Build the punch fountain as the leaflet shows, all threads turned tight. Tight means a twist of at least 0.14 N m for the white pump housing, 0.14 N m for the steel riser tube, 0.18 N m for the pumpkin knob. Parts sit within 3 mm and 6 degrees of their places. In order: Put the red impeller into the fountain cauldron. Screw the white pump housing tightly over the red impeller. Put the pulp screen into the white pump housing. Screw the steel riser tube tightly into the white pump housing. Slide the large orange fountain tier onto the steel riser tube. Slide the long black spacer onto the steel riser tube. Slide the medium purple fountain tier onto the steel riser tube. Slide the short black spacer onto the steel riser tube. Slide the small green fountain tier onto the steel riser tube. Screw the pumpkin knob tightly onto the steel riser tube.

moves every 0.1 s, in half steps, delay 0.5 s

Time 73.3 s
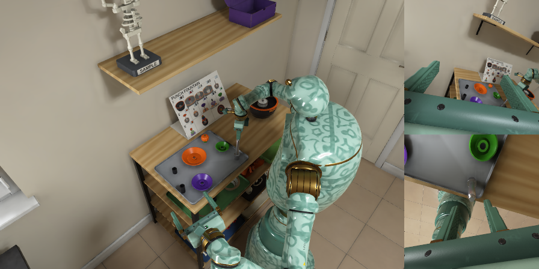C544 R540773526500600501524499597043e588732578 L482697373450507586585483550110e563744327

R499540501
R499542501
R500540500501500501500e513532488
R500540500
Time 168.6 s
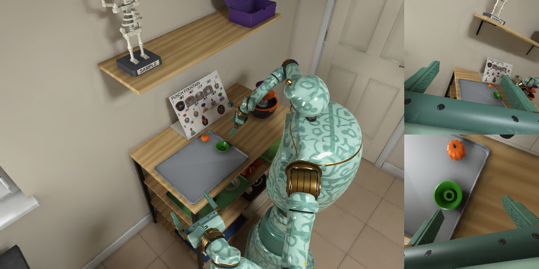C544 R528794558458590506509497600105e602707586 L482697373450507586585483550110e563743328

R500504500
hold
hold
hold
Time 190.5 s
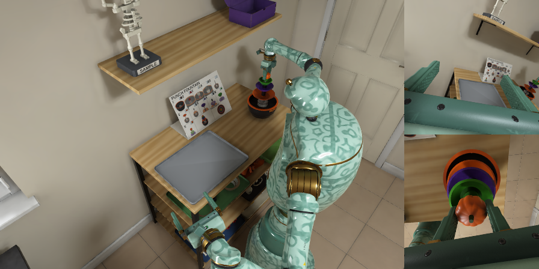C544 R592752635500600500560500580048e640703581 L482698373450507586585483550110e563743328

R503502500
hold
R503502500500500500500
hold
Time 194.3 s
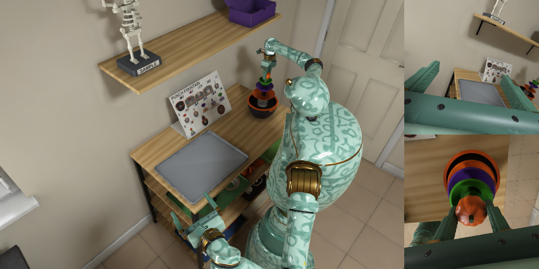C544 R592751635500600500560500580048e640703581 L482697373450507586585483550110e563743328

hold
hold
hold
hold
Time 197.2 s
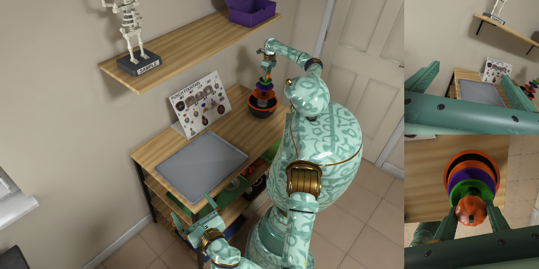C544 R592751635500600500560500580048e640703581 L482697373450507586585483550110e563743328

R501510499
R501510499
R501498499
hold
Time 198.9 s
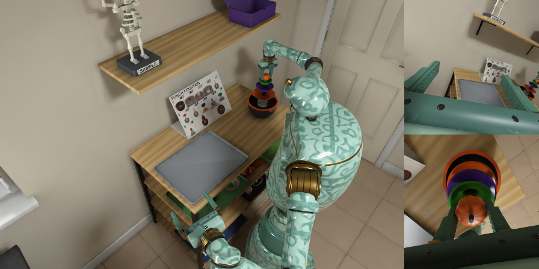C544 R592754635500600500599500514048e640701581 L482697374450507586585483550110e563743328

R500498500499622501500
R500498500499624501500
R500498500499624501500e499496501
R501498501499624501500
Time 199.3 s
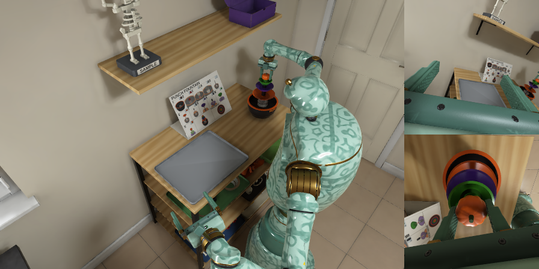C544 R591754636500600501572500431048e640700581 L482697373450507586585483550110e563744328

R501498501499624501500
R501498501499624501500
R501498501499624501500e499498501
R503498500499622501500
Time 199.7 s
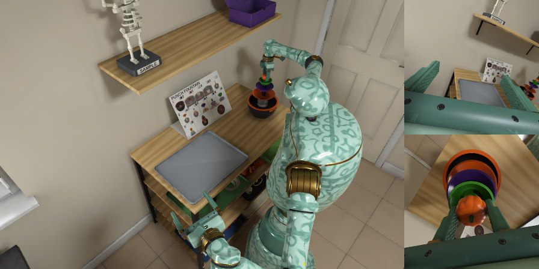C544 R591754636500600501492501400048e640699581 L482697373450507586585483550110e563744328

R503498500499624501500
R503498500499624501500
R503498500500622503500
R503498500500624503500e503494497
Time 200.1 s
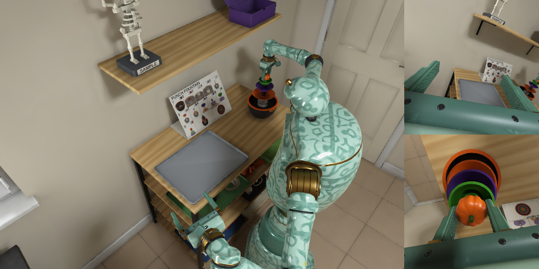C544 R591754636501600501417501444048e640697581 L482697373450507586585483550110e563743328

R503498500500616503514
R501498499500574503500
hold
R500498500501504501500
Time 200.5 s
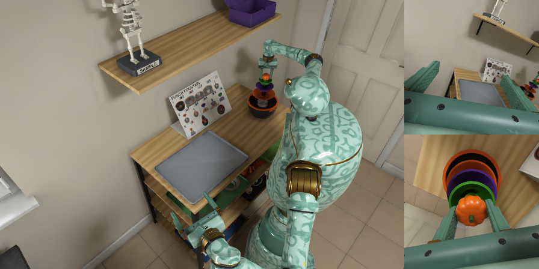C544 R592754636501600501404501529048e639696581 L482698373450507586585483550110e563743328

R500498500500492500500
R500498500500450500500
R499500499500404500500
R499500499503380500500e504514502
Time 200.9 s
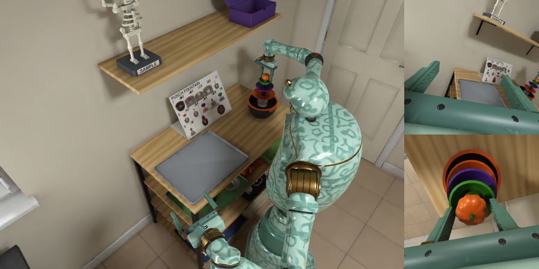C544 R592754636501600500434500575062e639695581 L482697373450507586585483550110e562744327

R499500499503378500500
R499500499500376500500
R500502500500376497500
R499500501501376499500
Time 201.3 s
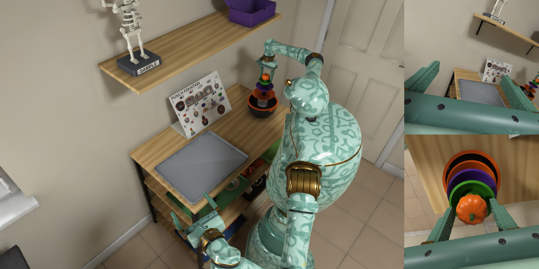C544 R592754636501600500413500548062e640695581 L482698373450507586585483550110e562744327

R500498500500376500500
R501498499500376500500
R501500499500376500500e501514501
R501500499501376499500
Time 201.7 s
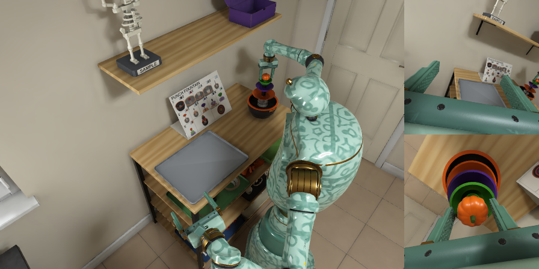C544 R592754636500600501407501462062e640697581 L482698373450507586585483550110e563743328

R500500500503378500500
R500500500501378499500
R500498500501376499500
R500500500500374500500
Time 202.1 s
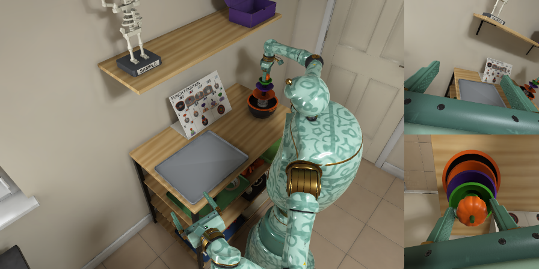C544 R592754636500600500472500404062e640699581 L482697373450507586585483550110e563743328

R501500499500376500500
R500500500500376500500e500512500
R500498500503378500500
R500500500503378500500
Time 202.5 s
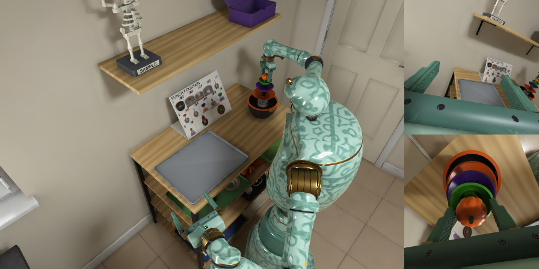C544 R591754636500600501557500418062e640700581 L482698373450507586585483550110e563743328

R501498499501376499500
R503500500500376500500
R500500500500384500495
R500500500500426500500
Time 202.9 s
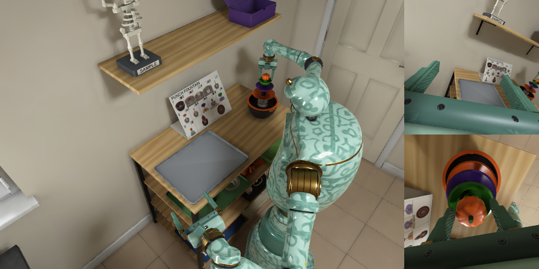C544 R592754636500600500600500493062e640701581 L482698373450507586585483550110e563744328

R500498500500472500495
hold
R500500500500500500495
hold
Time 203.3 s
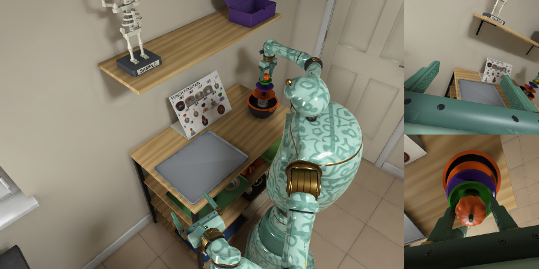C544 R592754636500600500568499573057e640702581 L482697373450507586585483550110e563743328

R500500500500500500495
hold
R500500500500500500495
hold
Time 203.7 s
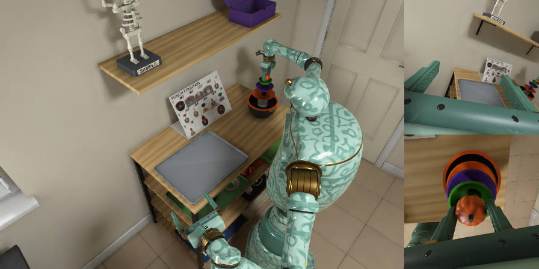C544 R592754636501600500559500581049e640702581 L482697373450507586585483550110e563744328

hold
R500500500500550500500e503504500
R500500500500600500500
R500500500499622501500
R500500500499624501500
R500500500500624500500
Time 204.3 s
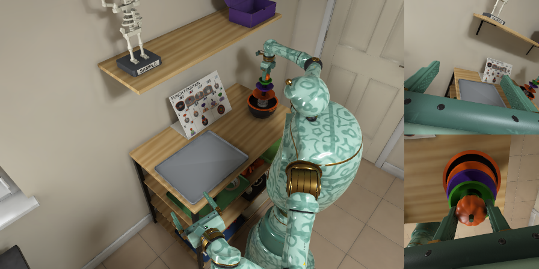C544 R592754636501600500559499581048e640702581 L482697373450507586585483550110e563744328

R501500501499622501500e503502500
R501500501499624501500
R501500501499624501500
R503500500500624500500
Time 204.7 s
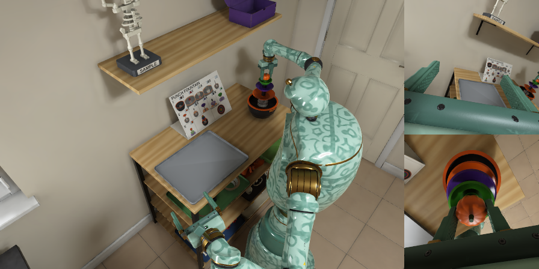C544 R592754636500600500599499515048e640701581 L482698373450507586585483550110e563743328

R503500500500624500500
R503500500499624501500
R503500500499622501500e500496500
R503500500499622501500
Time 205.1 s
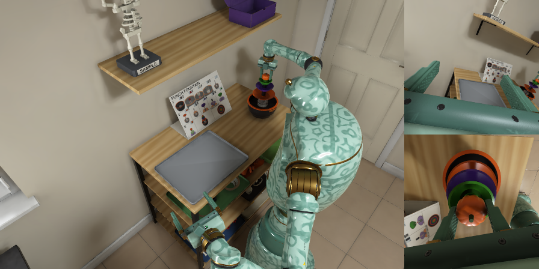C544 R591754636500600500574500432048e640700581 L482698373450507586585483550110e563743328

R503500500497624500500
R503500500497624500500
R503500497499624501500e501500501
R503500497499624501500
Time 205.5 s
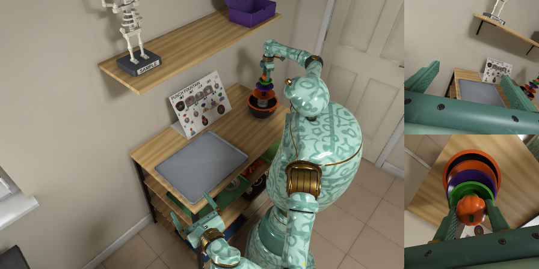C544 R591754636500600501494501400048e640699581 L482698373450507586585483550110e563744328

R501498499499624501500
R501498499499624501500
R501498499497624503500
R500498497497622503500
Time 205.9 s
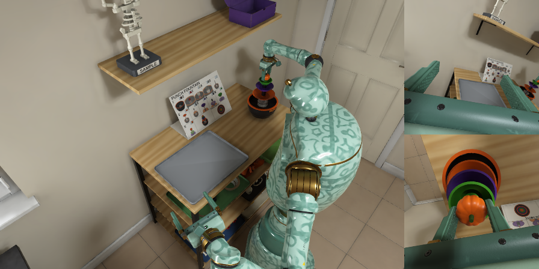C544 R591754636500600502418501443048e640698581 L482697373450507586585483550110e563744328

R500498497499616501514e500498500
R500498497501574501500
R500498500501528501500
hold
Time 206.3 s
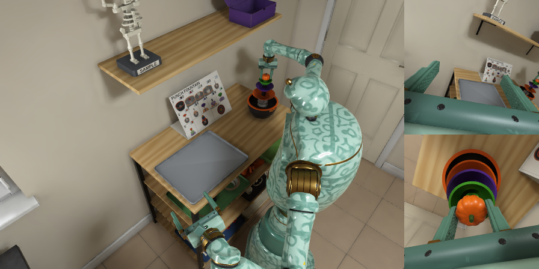C544 R592754636501600501404501528048e640696581 L482698373450507586585483550110e563743328

R500500500499492501500
R500500500500450500500
R501500499500404500500
R501500499500382500500
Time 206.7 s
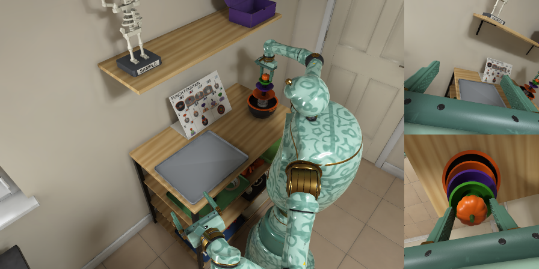C544 R592754636501600501433500575062e640695581 L482697373450507586585483550110e563743328

R500500500501378499500
R500500500501374499500
R500500500501374499500e501514501
R500498500500376500500
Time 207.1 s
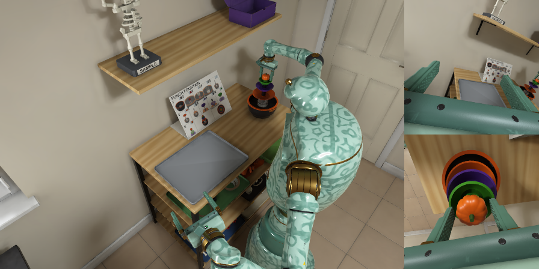C544 R592754636500600501412500547062e640696581 L482697373450507586585483550110e563743328

R499498499500376500500
R501500499501376499500
R500500500501376499500
R500500500500378500500
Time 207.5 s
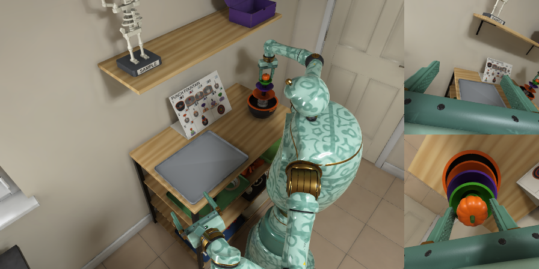C544 R592754636501600501408501461062e640697581 L482697373450507586585483550110e563743328

R500500500500376500500
R500500500500376500500e500510500
R500500500503376500500
R500500500503376500500
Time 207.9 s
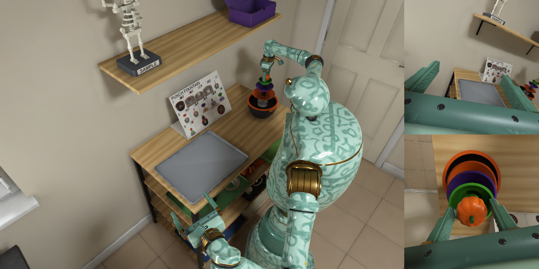C544 R592754636500600501473501404062e640698581 L482698373450507586585483550110e563743328

R501498499501378499500
R501498499501376499500
R500500500500376500500e500510500
R501500501500376500500
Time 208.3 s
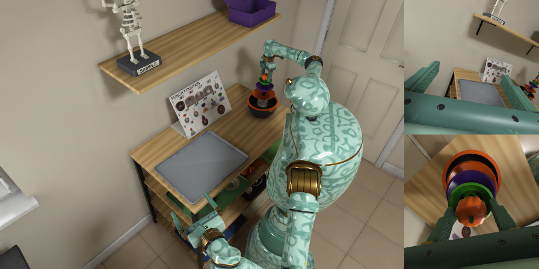C544 R591754636500600500559500419062e640700581 L482698373450507586585483550110e563744328

R501500501500378500500
R500500500503376500500
R501500499503384500495
R501498499500426500500
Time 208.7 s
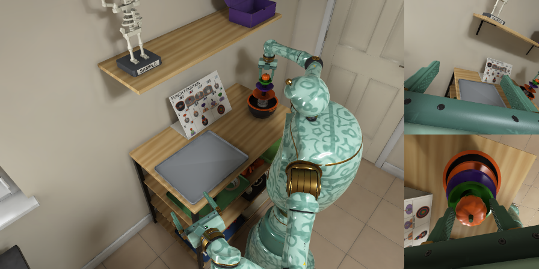C544 R592754636500600500600500495062e640701581 L482698373450507586585483550110e563744328

R500498500500472500495
R499500501500496500500
R500500500500500500495
hold
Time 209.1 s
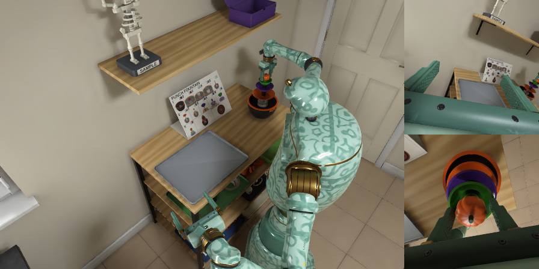C544 R592754636500600501568499574057e640702581 L482697373450507586585483550110e562744327

R501500499500500500495
hold
R500500500500502500495
hold
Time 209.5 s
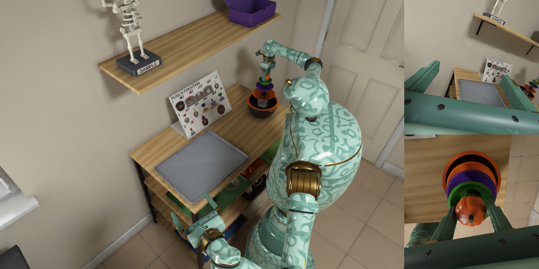C544 R592754636500600501558499582049e640702581 L482697373450507586585483550110e562744327

hold
R501500499499548501500e501504501
R501500499499598501500
R500500500499622501500
R500500500499624501500
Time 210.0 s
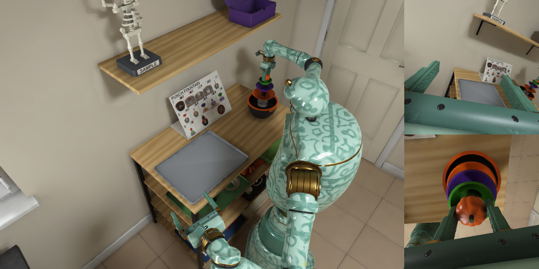C544 R592754636501600501558499581048e640702581 L482697373450507586585483550110e562744327

R500500500499624501500e501500501
R500500500499624501500
R500500500499624501500
R501498499499622501500
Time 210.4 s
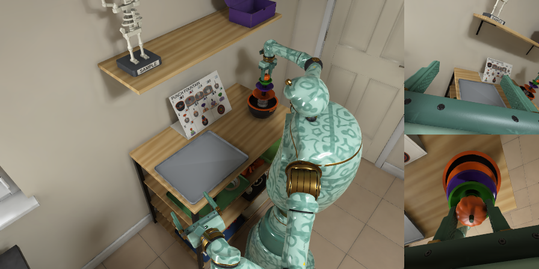C544 R592754636500600501593499538048e640702581 L482697373450507586585483550110e562744327

R501498499499624501500
R501498501499624501500
R503498500499624501500e501496499
R501498499500622500500
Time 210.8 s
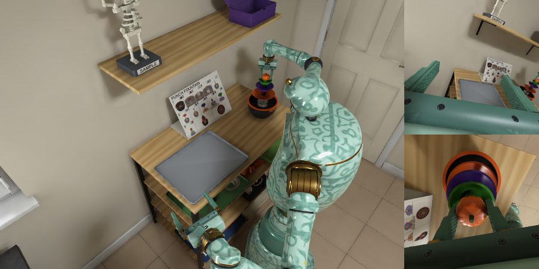C544 R592754636501600501587500451048e640701581 L482697373450507586585483550110e563743328

R501498499500624500500
R501498499500624500500e500494500
R501498499500622500500
R501498499499622501500
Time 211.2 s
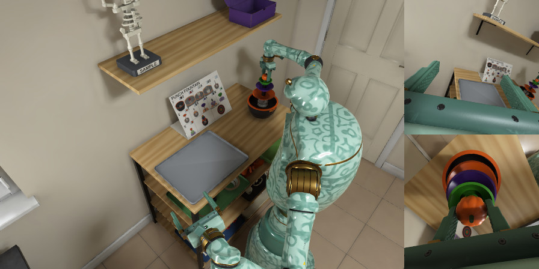C544 R591754636500600500517500401048e640699581 L482698373450507586585483550110e563744328

R501498499499622501500e500494500
R501498499499624501500
R501498499499624501500
R501498499499624501500e499496501
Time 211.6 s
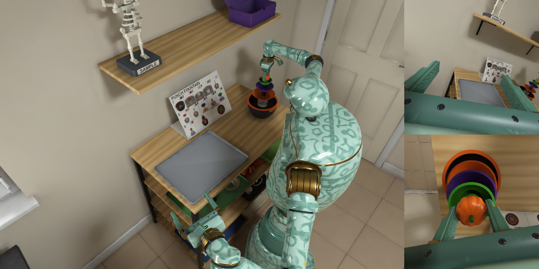C544 R591754636500600501433501426048e640698581 L482698374450507586585483550110e562744327

R501498499499624501500
R500498500500614503514
R500498500500572503500
R501498499500528500500
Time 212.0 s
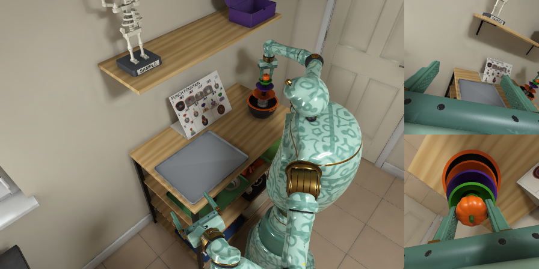C544 R592754636501600501400501505048e640696581 L482697374450507586585483550110e562744327

R500498500500506500500
R500500500500492500500
R500500500500452500500
R500500500500408500500
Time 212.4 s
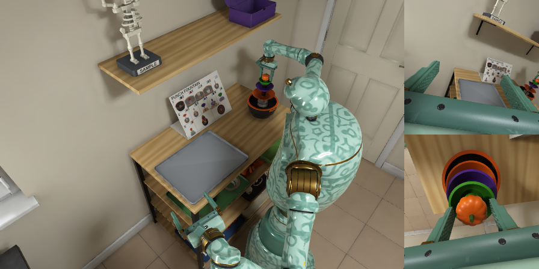C544 R592754636500600501431500572062e640695581 L482697373450507586585483550110e563743328

R500498500500384500500e503514500
R500500500500378500500
R499500499503380500500
R501502499501380499500
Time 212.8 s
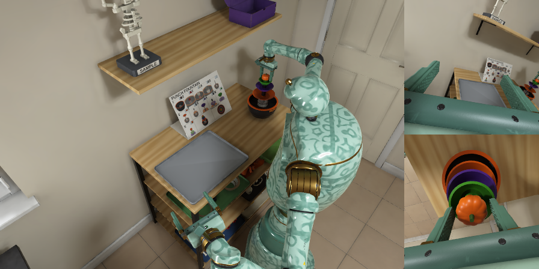C544 R592754636501600501423500564062e640695581 L482698373450507586585483550110e563744328

R501498499501382499500
R500498500500380500500
R500500500500380500500e500510500
R500500500501380499500
